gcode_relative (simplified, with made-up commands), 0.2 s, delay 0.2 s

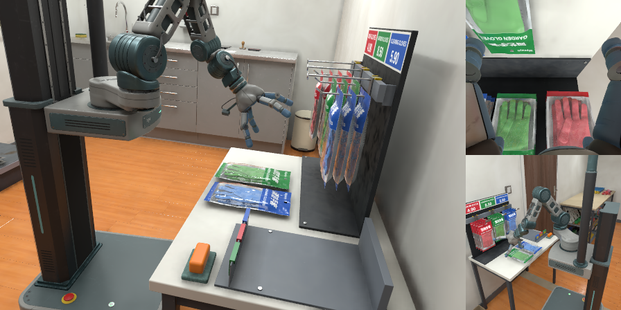R 561 111 161, 72 -7 -69, 55 66 51, 160, tips 0 -111 146, 111 0 145, 0 111 145, -111 0 145. Base. Camera 525 -979 489, -8 92 -38, 99 11 7

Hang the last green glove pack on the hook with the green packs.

G91 G1 X-13.1 Y-18.2 Z-17.6 A0.3 B8.2 C0.0 S160.4
